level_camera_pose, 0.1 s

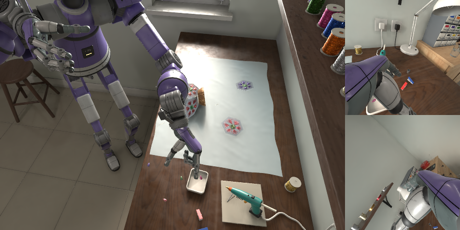R -215 282 437, 99 10 -7, -7 -2 -100, 96, tips 15 -12 123, 21 106 124, 4 106 125, -13 107 122. L 25 683 327, -32 72 -62, -91 -6 40, 61, tips 15 5 124, 15 -99 126, 6 -44 74, -10 -40 66. Camera 1590, -1 78 63, 100 1 0
R446570359599510493493498400096t500500500i500500500m500500500r500500500 L506671332468572438409494540061t500500500i500500500m500500500r500500500

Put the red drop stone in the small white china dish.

L499682330466576445412495547061
